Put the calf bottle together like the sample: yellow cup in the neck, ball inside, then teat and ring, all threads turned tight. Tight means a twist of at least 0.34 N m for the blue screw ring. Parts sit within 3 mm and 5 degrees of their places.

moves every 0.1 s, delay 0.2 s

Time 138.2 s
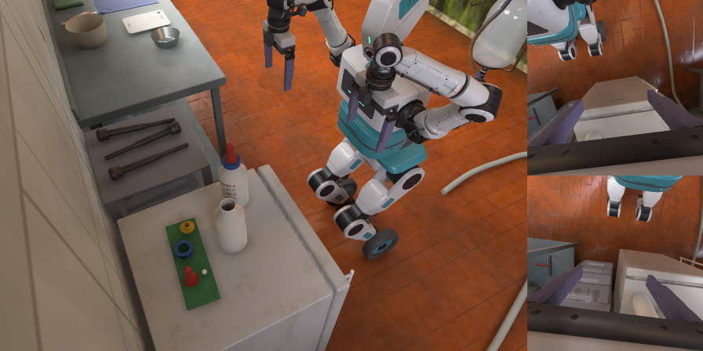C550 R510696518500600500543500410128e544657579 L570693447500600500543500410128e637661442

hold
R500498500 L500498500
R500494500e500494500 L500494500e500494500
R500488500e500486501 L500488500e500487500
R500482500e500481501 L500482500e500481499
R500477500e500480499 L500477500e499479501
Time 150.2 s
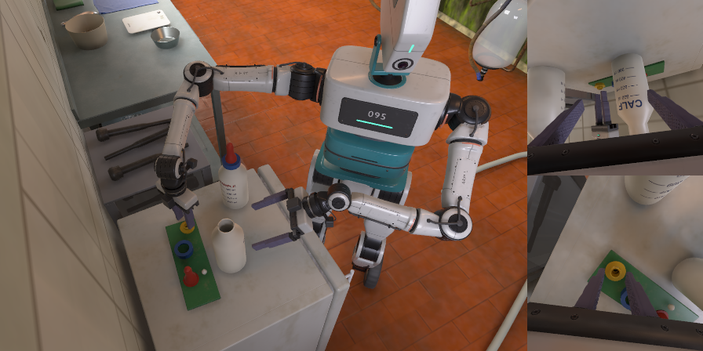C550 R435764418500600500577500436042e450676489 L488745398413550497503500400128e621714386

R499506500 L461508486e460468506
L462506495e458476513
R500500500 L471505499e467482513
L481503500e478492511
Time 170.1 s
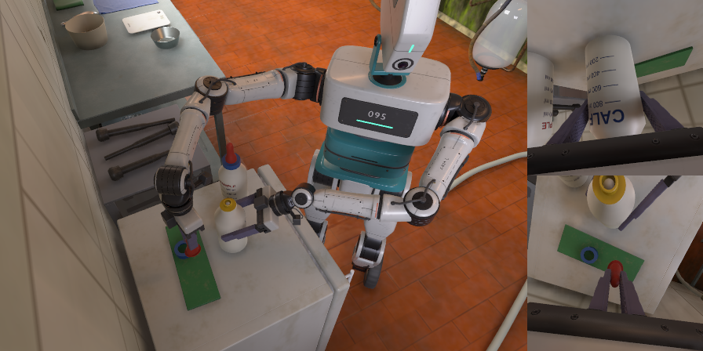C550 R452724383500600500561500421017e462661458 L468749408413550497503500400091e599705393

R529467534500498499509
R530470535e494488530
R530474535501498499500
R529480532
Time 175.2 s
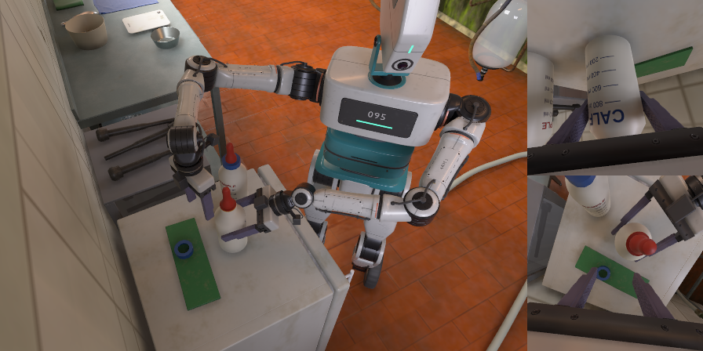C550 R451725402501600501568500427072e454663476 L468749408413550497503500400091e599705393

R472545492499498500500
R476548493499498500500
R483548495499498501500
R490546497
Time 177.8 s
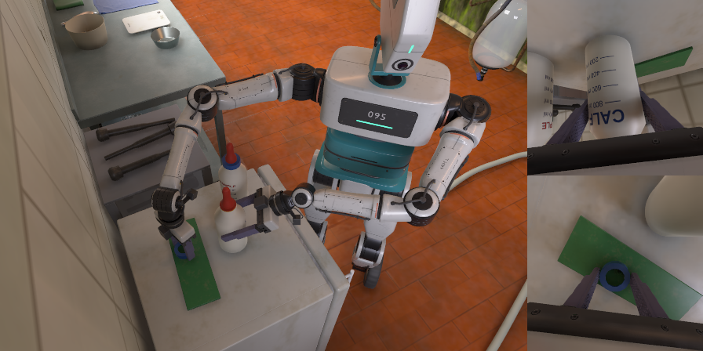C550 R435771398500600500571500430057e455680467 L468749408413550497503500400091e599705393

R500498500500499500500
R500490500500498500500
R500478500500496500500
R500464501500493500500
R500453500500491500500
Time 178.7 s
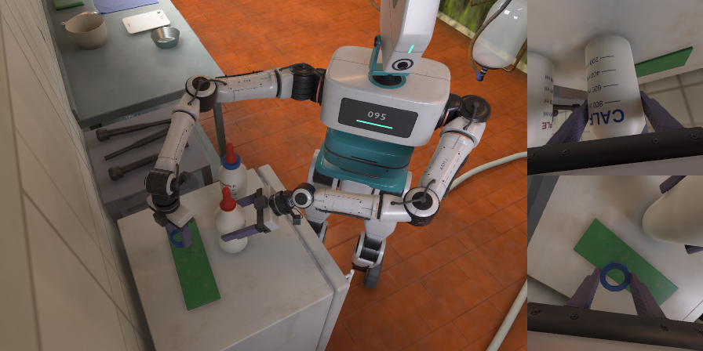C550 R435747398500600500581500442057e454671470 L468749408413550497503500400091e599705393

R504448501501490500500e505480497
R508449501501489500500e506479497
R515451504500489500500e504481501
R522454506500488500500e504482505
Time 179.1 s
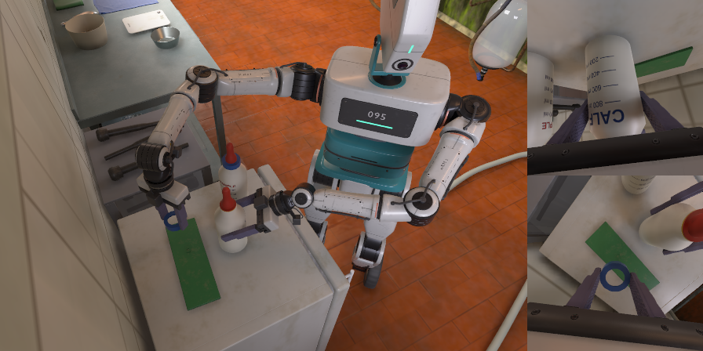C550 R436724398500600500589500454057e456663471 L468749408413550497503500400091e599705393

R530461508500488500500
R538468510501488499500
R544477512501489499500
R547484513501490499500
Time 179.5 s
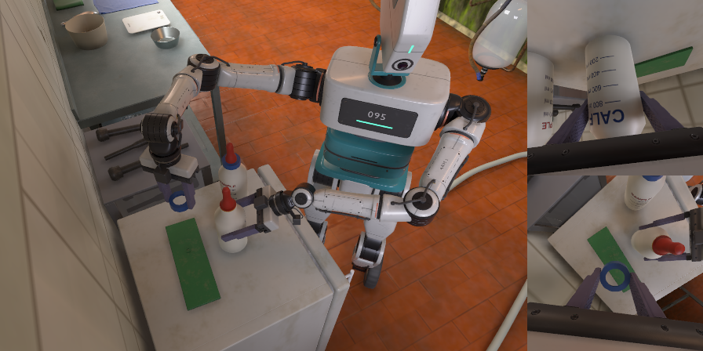C550 R447706401499600499596501471057e457656474 L468749408413550497503500400091e599705393

R545489513500490499500
R540493511500490499500
R529500507501493499500e501496503
R517505504501495499500
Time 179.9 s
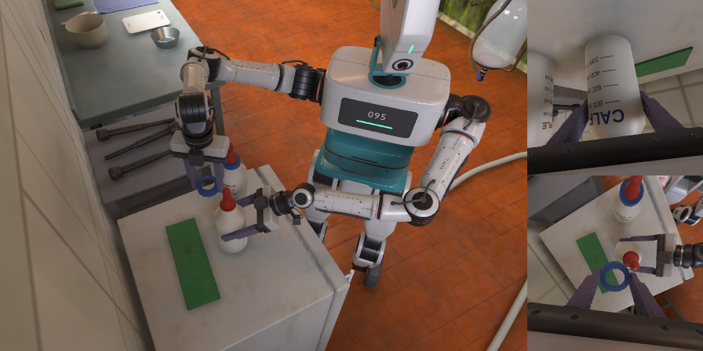C550 R467699407499600499599501487057e457655478 L468749408413550497503500400091e599705393

R507504501
hold
hold
R500512499
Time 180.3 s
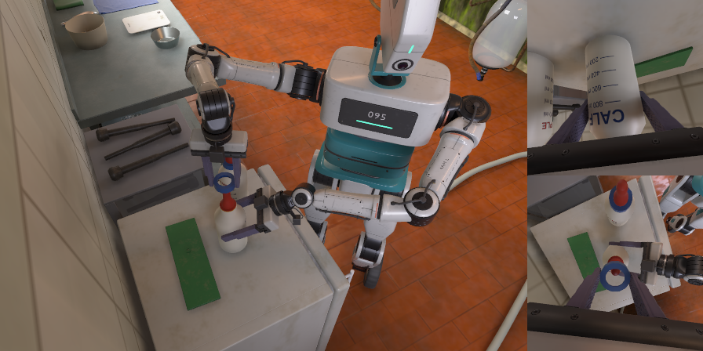C550 R473700408500600500600500493057e457654478 L468749408413550497503500400091e599705393

R500525499
R500535499
R500539500
R500536500
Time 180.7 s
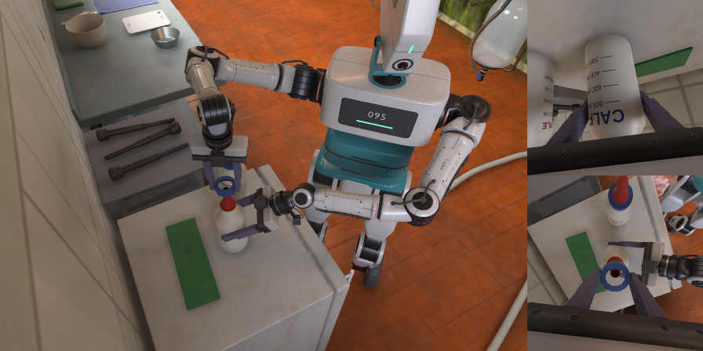C550 R473707408500600501600500493057e456658479 L468749408413550497503500400091e599705393

R500528500
R500521500e498505503
R500516500e499502503
R500508500
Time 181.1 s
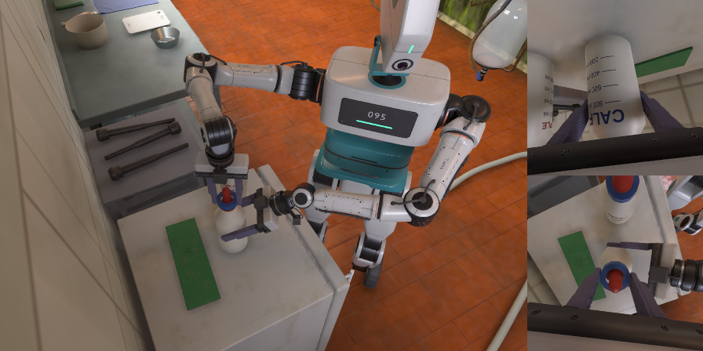C550 R473721408500600501600500493057e454662480 L468749408413550497503500400091e599705393

hold
hold
R500502500500523500500
R500502500500545500500
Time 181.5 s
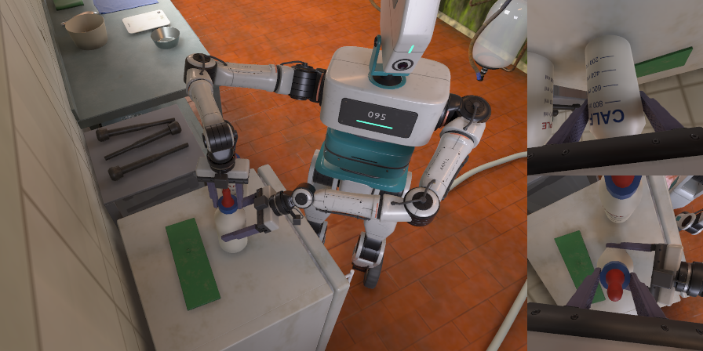C550 R473724408500600500600500493057e454663480 L468749408413550497503500400091e599706393

R500502500500554500500
R500502500500555500500e501496501
R500502499500555500500
R500502499500554500500
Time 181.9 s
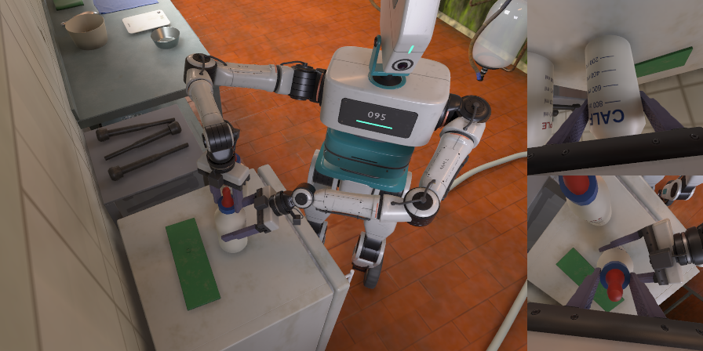C550 R473724408500600500576500436057e454662480 L468749408413550497503500400091e599705393

R500502500500554500500e501496501
R500502500500555500500
R500502499500555500500
R500502499500555500500e501496500
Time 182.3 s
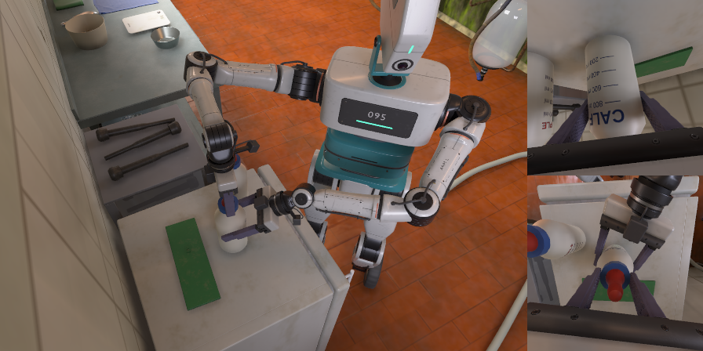C550 R473724408500600500506500400057e454660481 L468749408413550497503500400091e599705393

R500502499500555500500
R500502499500555500500
R500502499500554500500e502495500
R500502499500554500500
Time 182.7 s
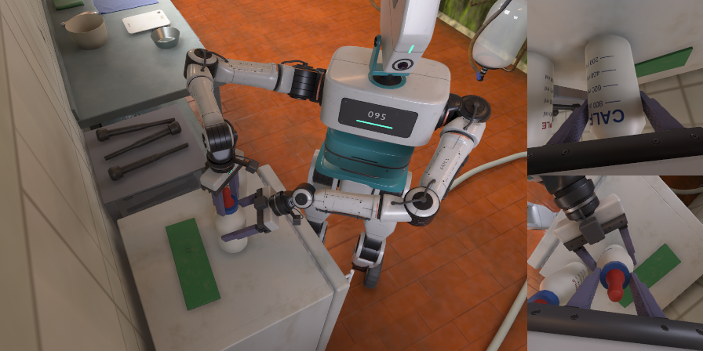C550 R473724408500600500432500427057e455659481 L468749408413550497503500400091e599705393

R500502499500555500500
R500502499500555500500
R500502499500555500500e502494500
R500502499500555500500
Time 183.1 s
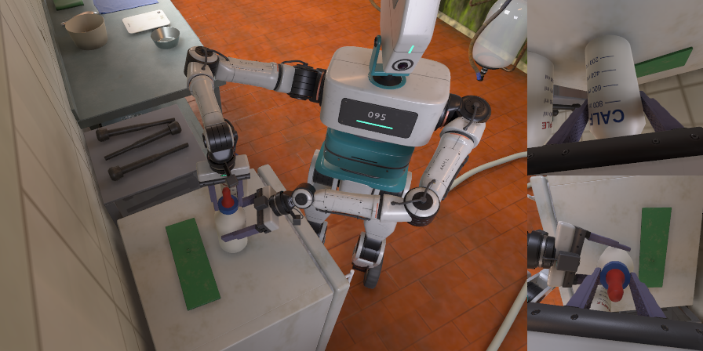C550 R473724408500600500400500499057e455657481 L468749408413550497503500400091e599705393

R500502499500555500500
R499502499500555500500e499502500
R499502499500554500500
R499502499500554500500
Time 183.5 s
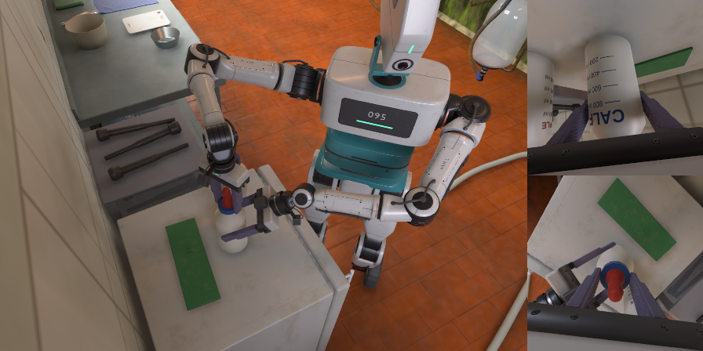C550 R473724408500600500430500572057e456656481 L468749408413550497503500400091e599705393

R500502499500555500500 L500500500500500500500
R500502499500555500500e499502500
R500502500500555500500
R499502500500555500500
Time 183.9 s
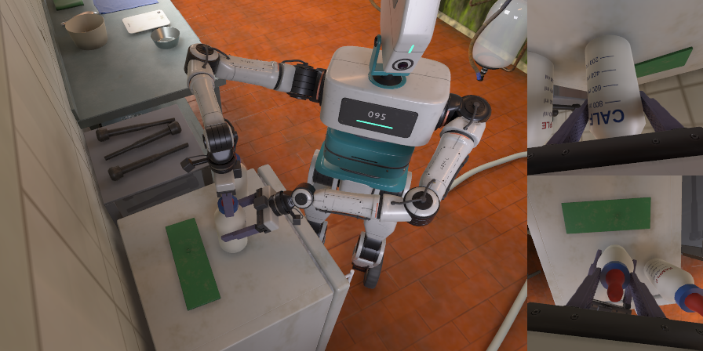C550 R473724408500600500504500600057e456656481 L468749408413550497503500400091e599705393

R499502500500555500500
R499502500500551500500 L500500500
R500501500500532500500
R500501500500512500500
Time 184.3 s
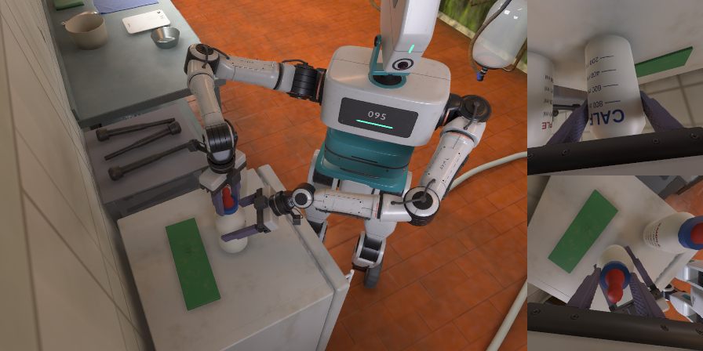C550 R473724408500600500575500566057e456656481 L468749408414550497503500400091e599705393

hold
hold
R499501500500500500510
hold
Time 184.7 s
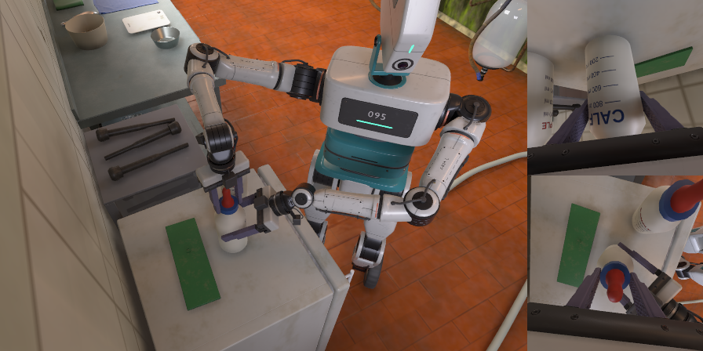C550 R473724408500600500586500551057e456655481 L468749408413550497503500400091e599705393

hold
hold
R500501500500497500500
R501500500500479500500
R501500500500459500500e500501500
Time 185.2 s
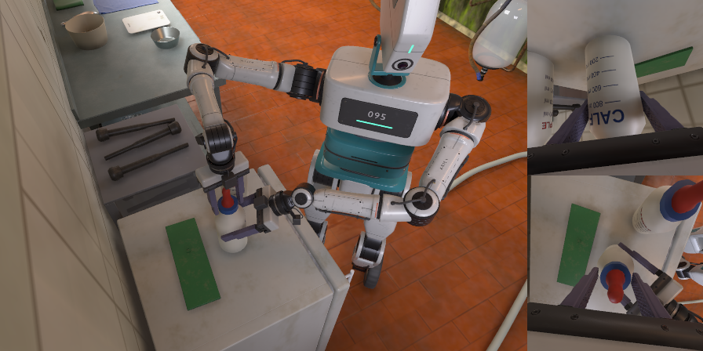C550 R473725408500600500585500553067e456656481 L468749408413550497503500400091e599705393

R500500500500450500500
R500499500500449500500
R500500500500448500500
R500500500499448500500e499503501
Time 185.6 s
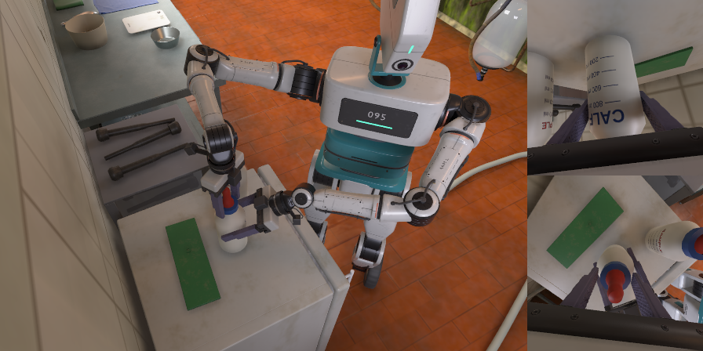C550 R473725408500600501533499594067e455657481 L468749408413550497503500400091e599705393

R500500500500448500500
R500499500500449500500
R500500500500449500500
R500501500500448500500e499503500
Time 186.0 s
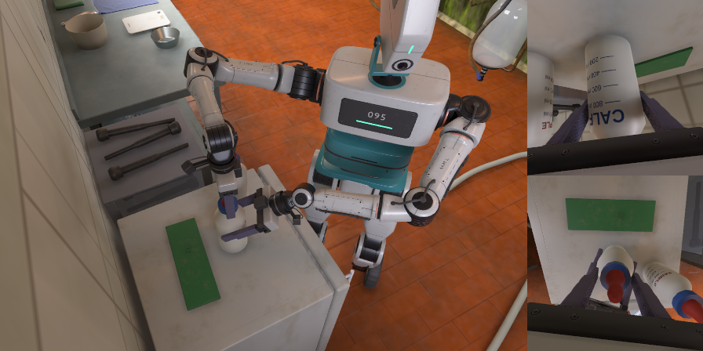C550 R473724408500600500457500590067e455659481 L468749408413550497503500400091e599705393

R500500500500448500500
R500500499500448500500
R500500500500448499500
R500500500500449499500e499502501
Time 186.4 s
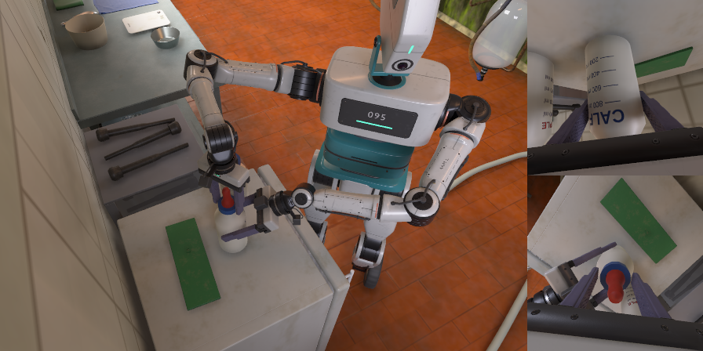C550 R473725408500600500406500534067e454661480 L468749408413550497503500400091e599705393

R500500500500449500500
R500500500500448500500
R500501500500448500500
R499500500499449500500e499502502
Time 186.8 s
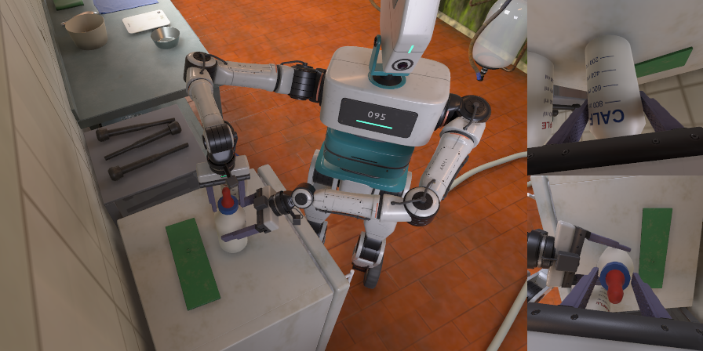C550 R473725408500600500409500458067e454662480 L468749408413550497503500400091e599705393

R500500500500448500500
R500499500500448500500
R500500500500448500500
R500500500500449500500e500501500
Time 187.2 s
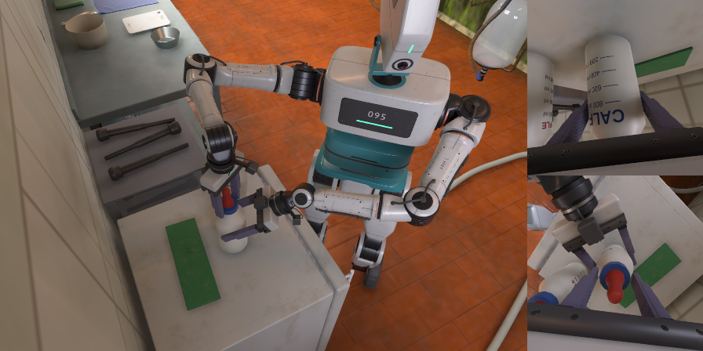C550 R473725408500600500464500407067e454663480 L468749408413550497503500400091e599705393

R500500500500449500500
R501500500500448500500
R500501500500448500500
R500500500500448500500e500500499
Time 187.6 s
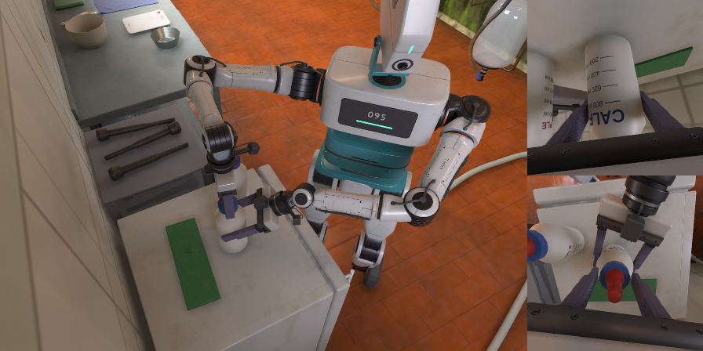C550 R473725408500600500540500408067e453665480 L468749408413550497503500400091e599705393

R500500500500448500500
R500499500500449500500
R500500500500449500500
R500501500500452500500e500500500
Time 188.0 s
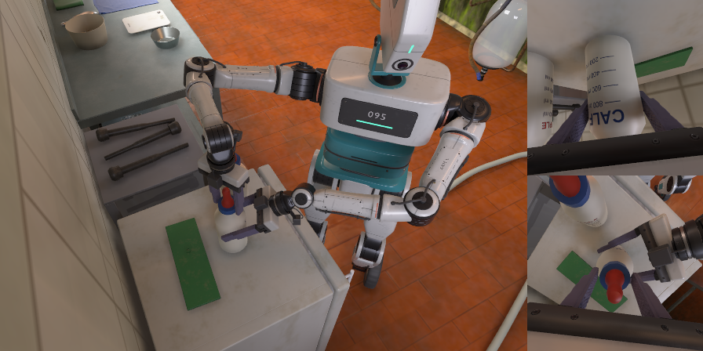C550 R473724408500600500593500463067e453666480 L468749408413550497503500400091e599705393

R500500500500470500500
R500499500500489500500
hold
hold
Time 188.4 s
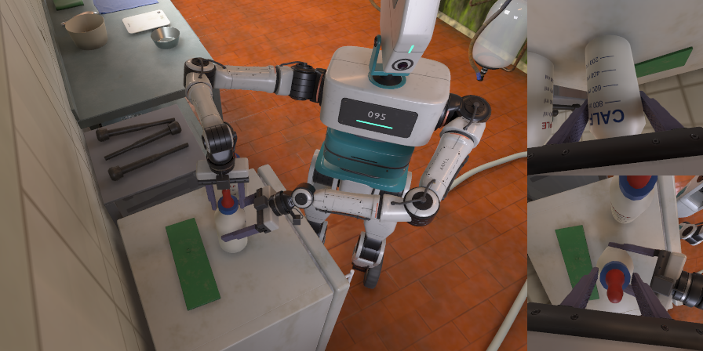C550 R473724408501600500600499508067e453666480 L468749408413550497503500400091e599705393

R500500500500500500478
hold
hold
hold
hold
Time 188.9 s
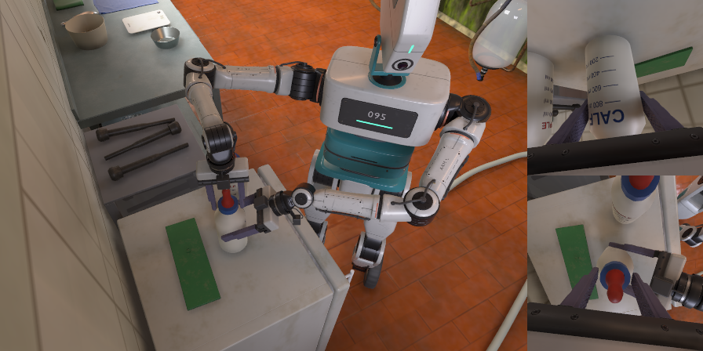C550 R473724408501600500600499509057e453666480 L468749408413550497503500400091e599705393

hold
R500501500500504500500
R500501500500522500500
R500501500500541500500
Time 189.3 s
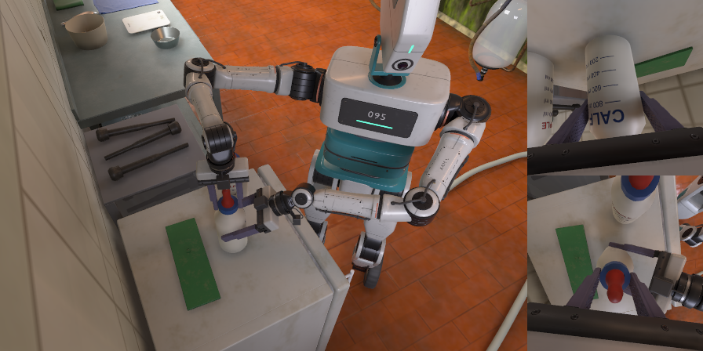C550 R473724408501600500600499506057e453666480 L468749408413550497503500400091e599705393

R500501500500550500500
R500501500500552500500e501496500
R500501500500552500500
R500501500500551500500
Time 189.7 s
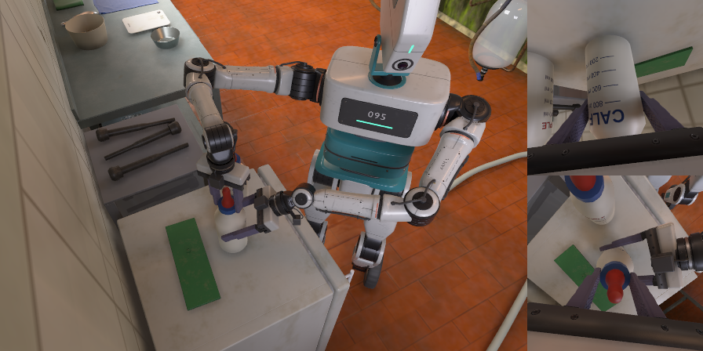C550 R473725408500600500581500442057e453665480 L468749408413550497503500400091e599705393

R500501500500551500500
R500501500500552500500e501496500
R500501500501552500500
R500501499500552500500
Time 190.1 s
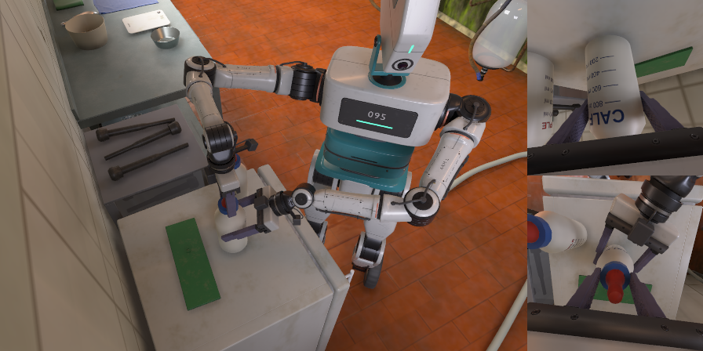C550 R473725408500600500518500402057e453664480 L468749408413550497503500400091e599705393

R500501500500552500500
R500501500500552500500e501496500
R500501500500552500500
R500501499500552500500
